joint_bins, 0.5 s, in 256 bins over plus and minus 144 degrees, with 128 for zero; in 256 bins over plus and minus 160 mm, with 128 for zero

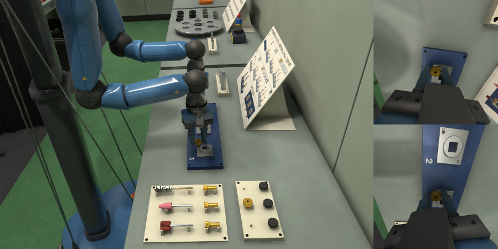R joints 12 -13 112 0 -99 -102, 348 -271 52, 0 0 -100, 100 2 0, 32. L joints -35 9 89 0 -97 107, 417 -21 52, 0 0 -100, 95 -31 0, 31. Torso joints 809. Base. Camera 131 -1085 707, 18 80 -57, 97 -25 -5

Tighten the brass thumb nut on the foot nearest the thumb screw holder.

128 128 128 128 128 105 86 128 128 128 128 128 131 85 128 128 128 128
